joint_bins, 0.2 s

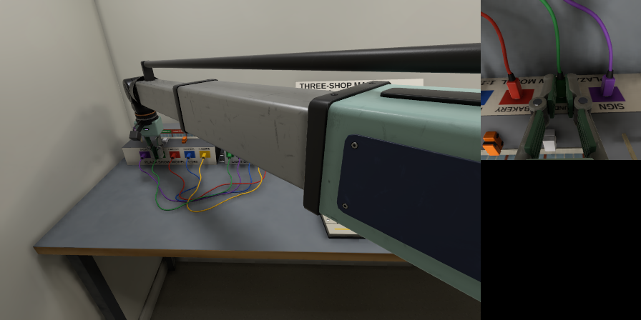R joints 49 86 248 252 -2 -83 41, 673 -740 56, 0 -6 -100, 100 0 0, 11. Torso joints 666. Base. Camera 333 -55 421, 6 -87 -49, -100 -5 -3

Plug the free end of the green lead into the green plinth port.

128 128 127 127 128 128 128 0 128 128 128 128
